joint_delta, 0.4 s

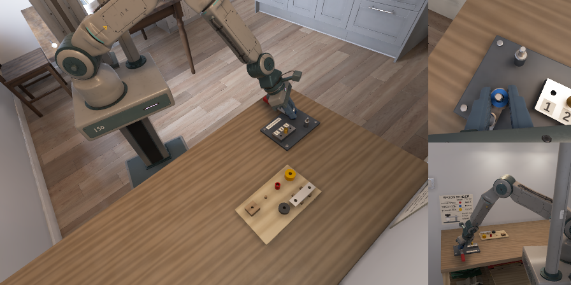R joints -70 59 -11 88 133 -3 69, 413 588 38, 39 38 -84, 70 -71 0, 20. Torso joints 561. Camera 868 159 675, -60 15 -79, 42 89 -16

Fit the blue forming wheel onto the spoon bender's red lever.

R498503496500500503502481
